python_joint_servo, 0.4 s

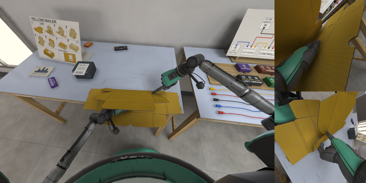R joints 36 53 -41 102 73 -71 -79, 482 -229 858, 39 -21 -90, -18 94 -30, 1, tips 33 78 95, 29 149 90, 5 40 64, -10 37 59, -22 37 54. L joints -5 20 -25 102 44 -31 -45, 410 34 732, 33 -21 -92, -56 74 -37, 29, tips 55 -104 73, 27 -144 96, 5 -153 102, -18 -145 97, -40 -123 85. Torso joints 292. Base. Head -5 50. Camera 107 -6 1337, 58 -6 -81, -9 -100 1
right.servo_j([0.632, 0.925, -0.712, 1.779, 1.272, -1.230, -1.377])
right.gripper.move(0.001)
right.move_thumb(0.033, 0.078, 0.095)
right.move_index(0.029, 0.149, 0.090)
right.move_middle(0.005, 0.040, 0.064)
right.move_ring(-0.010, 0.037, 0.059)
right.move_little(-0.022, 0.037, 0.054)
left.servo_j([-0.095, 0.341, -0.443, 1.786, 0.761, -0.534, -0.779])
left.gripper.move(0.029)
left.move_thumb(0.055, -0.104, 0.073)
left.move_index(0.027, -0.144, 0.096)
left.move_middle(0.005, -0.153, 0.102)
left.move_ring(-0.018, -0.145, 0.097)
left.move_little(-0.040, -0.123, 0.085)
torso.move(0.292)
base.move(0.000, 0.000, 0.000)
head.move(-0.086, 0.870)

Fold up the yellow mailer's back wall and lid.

right.servo_j([0.664, 0.884, -0.689, 1.667, 1.370, -1.238, -1.532])
right.gripper.move(0.000)
right.move_thumb(0.034, 0.079, 0.095)
right.move_index(0.029, 0.142, 0.098)
right.move_little(-0.021, 0.037, 0.054)
left.servo_j([-0.084, 0.315, -0.452, 1.757, 0.668, -0.594, -0.765])
left.gripper.move(0.015)
left.move_thumb(0.049, -0.102, 0.080)
left.move_index(0.035, -0.129, 0.110)
left.move_middle(0.006, -0.148, 0.106)
left.move_little(-0.040, -0.123, 0.086)
torso.move(0.291)
